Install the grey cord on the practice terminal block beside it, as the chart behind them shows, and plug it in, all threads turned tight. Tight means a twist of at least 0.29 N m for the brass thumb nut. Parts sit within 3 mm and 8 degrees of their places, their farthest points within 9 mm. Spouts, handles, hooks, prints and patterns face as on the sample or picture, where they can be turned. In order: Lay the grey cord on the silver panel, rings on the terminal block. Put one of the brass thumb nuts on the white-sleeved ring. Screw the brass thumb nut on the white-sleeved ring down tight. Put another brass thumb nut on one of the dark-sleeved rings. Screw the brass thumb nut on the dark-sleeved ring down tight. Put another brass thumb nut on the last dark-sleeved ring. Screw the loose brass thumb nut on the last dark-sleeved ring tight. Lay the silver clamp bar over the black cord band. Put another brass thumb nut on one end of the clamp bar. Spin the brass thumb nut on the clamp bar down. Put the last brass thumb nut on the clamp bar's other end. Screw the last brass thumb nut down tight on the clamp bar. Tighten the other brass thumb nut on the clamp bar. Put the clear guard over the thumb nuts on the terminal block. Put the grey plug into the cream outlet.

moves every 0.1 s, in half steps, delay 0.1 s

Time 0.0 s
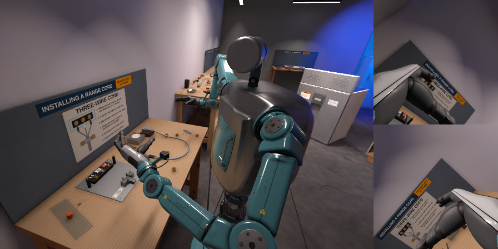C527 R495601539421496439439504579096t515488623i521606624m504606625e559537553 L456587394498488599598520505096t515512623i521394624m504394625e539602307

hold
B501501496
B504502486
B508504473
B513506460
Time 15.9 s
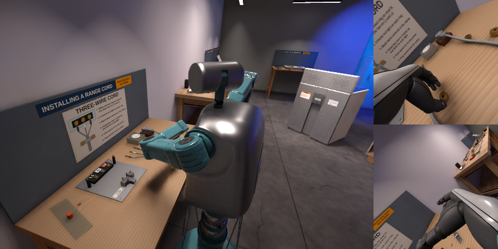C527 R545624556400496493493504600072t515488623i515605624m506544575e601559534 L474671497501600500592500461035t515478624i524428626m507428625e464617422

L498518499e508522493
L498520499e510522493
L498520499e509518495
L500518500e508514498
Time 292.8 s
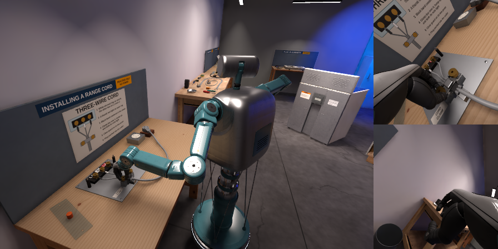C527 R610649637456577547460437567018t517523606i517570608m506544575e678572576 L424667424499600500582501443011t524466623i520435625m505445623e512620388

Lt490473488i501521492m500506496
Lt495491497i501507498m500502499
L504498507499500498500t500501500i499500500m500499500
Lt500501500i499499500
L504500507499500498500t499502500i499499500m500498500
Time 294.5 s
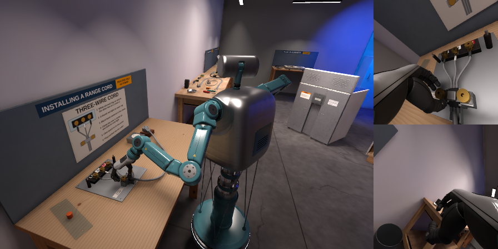C527 R610649637456577547460437567018t517523606i517570608m506544575e678572576 L424666425500600500592500540032t515477624i524429625m506429625e509632397

L500502500500498500500t500496500i500504500m500505500
L500502500t500496500i500504500m500505500
Lt500496500i500504500m500505500
Lt500496500i500504500m500505500
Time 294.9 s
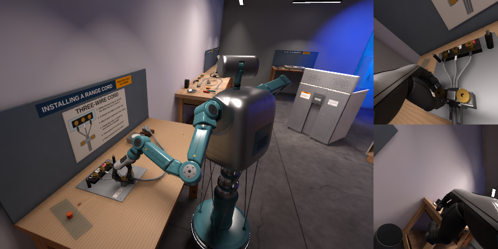C527 R610649637456577547460437567018t517523606i517570608m506544575e678572576 L425666425500600500591500541021t516471624i524434625m506436625e509632397

Lt500501500i500499500m501500500
Lt501486496i499506498m500506497
Lt503472488i498514495m499513493
Lt504462482i497519493m499518491
Lt504464482
L499498498500502500500i497519493m499518491
L498498501500520500500
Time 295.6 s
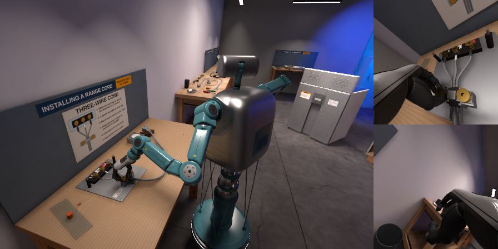C527 R610649637456577547460437567018t517523606i517570608m506544575e678572576 L425666425500600500591500541015t517467624i524437625m507438625e509632397

L498498499500538500500
L499498498500548500500
L498498499500550500500
L498498501502550499500
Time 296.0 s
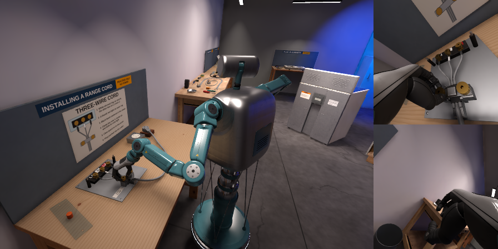C527 R610649637456577547460437567018t517523606i517570608m506544575e678572576 L425666424500600500599500515014t521467624i524437625m505440624e512630394

L499498502502548499500t496465482m500515492
L499498502500544500500
L499498504500542500500t492465483i497520492m500512494
L499496504501538502500
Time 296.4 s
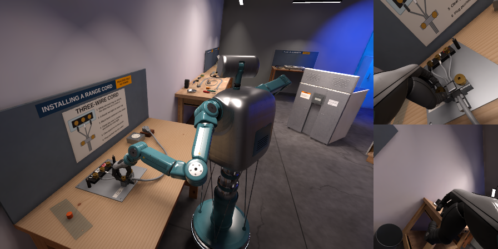C527 R610649637456577547460437566018t517523606i517570608m506544575e678572576 L424667424500600500599500483012t526466623i524436625m505443623e514625390

L499496504501536502500t488466483i497521492
L499496504500536500500
L499496504500536500500t486467483
L500498506502536499500
